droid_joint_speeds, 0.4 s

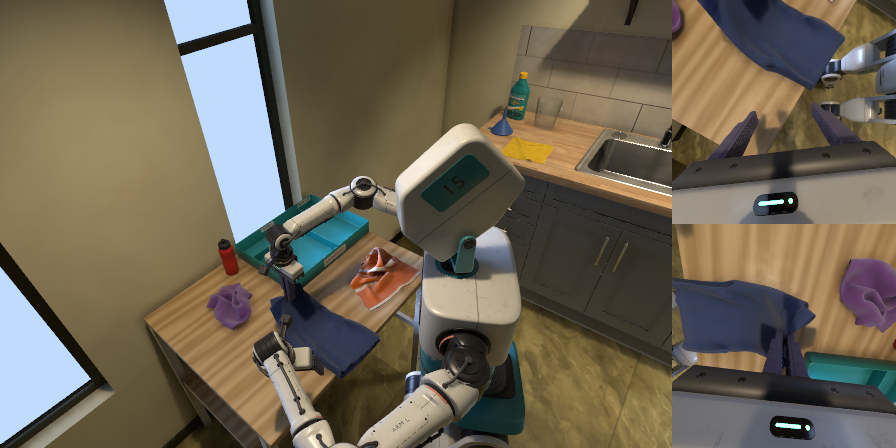R joints 103 15 -107 66 -74 83 -13, 567 -101 127, 2 -2 -100, 87 -49 3, 7. L joints 93 53 -91 102 109 -77 -31, 451 163 131, -5 -37 -93, -98 -17 12, 100. Torso joints 328. Base. Camera 156 739 1132, 21 -76 -62, -97 -21 -7

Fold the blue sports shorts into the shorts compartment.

[0.22, 0.07, -0.06, 0.63, -0.16, -0.12, 0.53, 0.96, -0.01, 0.00, 0.00, 0.00, -0.01, 0.01, 0.00, 0.22, 0.005, 0.000, 0.000, 0.000]
